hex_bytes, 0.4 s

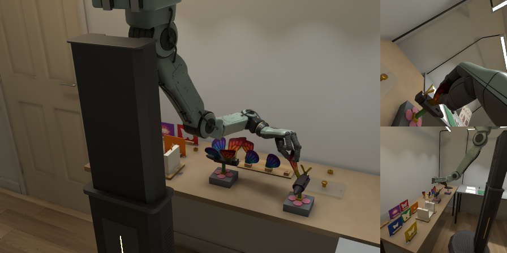R 384 830 1455, 29 73 -62, 71 -60 -37, 0, tips 18 48 147, 30 63 150, 7 64 149, -14 52 67. Base. Camera 1015, -2 42 91, 100 4 0

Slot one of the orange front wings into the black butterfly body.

80F7F782B7F57E97F3FFF800800800800800800800800800800800800800800800
